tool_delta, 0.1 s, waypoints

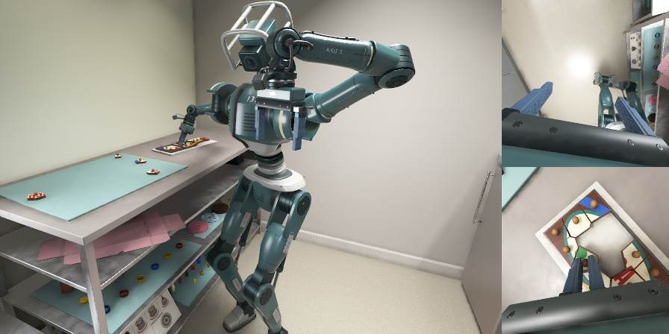R -412 431 1668, -37 90 -22, -49 1 87, 11. L 67 156 662, 0 100 0, -65 0 76, 110. Base. Camera 1335, 1 32 95, 100 -3 0

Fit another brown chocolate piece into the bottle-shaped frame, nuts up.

R497498504501500500497 L500500500 B501500500
